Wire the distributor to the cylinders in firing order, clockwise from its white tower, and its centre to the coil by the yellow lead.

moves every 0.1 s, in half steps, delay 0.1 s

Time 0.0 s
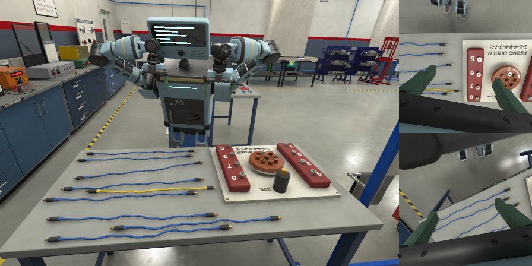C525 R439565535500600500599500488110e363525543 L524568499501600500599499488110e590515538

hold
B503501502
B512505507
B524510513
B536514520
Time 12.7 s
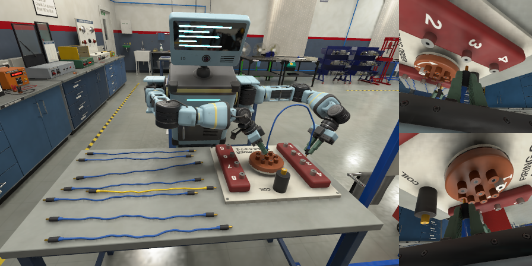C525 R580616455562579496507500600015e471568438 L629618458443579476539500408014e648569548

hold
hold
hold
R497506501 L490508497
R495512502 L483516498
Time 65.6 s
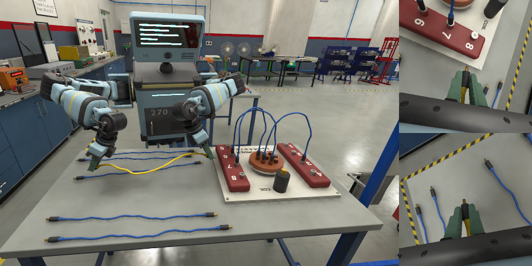C525 R403611411456590495507510599014e360546449 L515603424546589501529486405014e540544482

R603420457492514451500 L490394493479480545500e550466539
R611418451490514450500 L489396490477480544500e542470535
R613432451489514452500 L487410491477480544500e542480533
R617438448488514453500 L487416491477480544500
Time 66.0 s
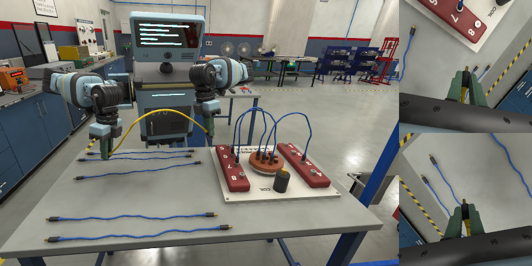C525 R425592402491599491522511597014e365542449 L512579423514598489549483414014e550535490

R622440446487514451500e549494487 L488420489477480544500
R625446445488514449500e552498486 L490430488477480544500
R625452445488516449500 L490440488476480546500
R621460445488516449500 L489446490475480548500
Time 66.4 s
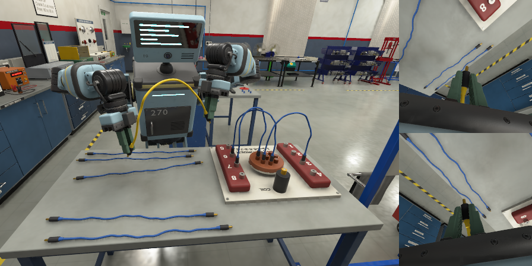C525 R451579391525595482535508593014e375541446 L509562421485595472566488425014e559534497

R603476454490512454500 L491466491478482543500
R576484465490510463500 L493478492483486534500
R540494480493506478500 L496490495491492518500
hold
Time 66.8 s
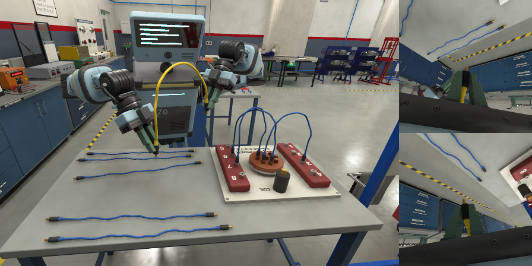C525 R473572382552581473546501589014e384545443 L507554419463580454577499436014e569538503

hold
L500500500500500500500
hold
hold
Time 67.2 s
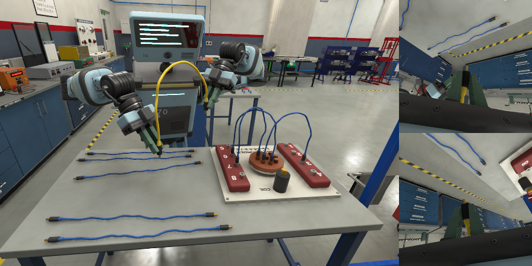C525 R474572381555579471546500589014e384546443 L507553419461579452578500437014e570539503

R502502501
hold
hold
hold
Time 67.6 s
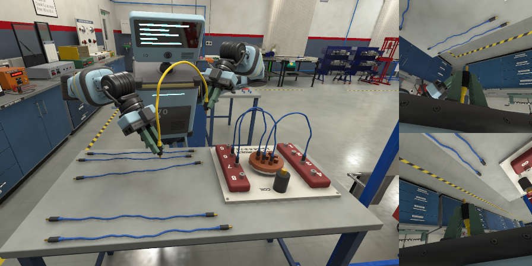C525 R475573381555579471546500589014e384546443 L507553419461579452578500437014e570539503

B500501503
B501505514
R502500501 B501510529
B501515543
B502520555
